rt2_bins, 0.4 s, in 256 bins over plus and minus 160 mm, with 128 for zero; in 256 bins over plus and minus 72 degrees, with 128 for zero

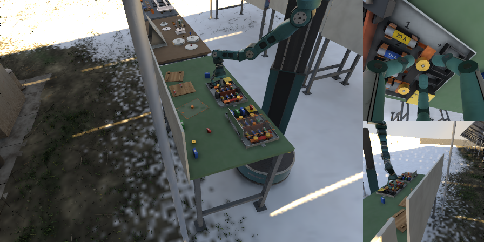R 67 -459 909, -8 -10 -99, -67 -73 13, 36, tips 0 -26 153, 23 13 152, -23 13 153. Base. Camera 1405 71 1890, -60 -41 -69, -50 86 -9

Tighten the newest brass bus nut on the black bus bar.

0 127 128 128 128 128 212 193 128 128 128 128 128 128 128 128 128 128 128 128
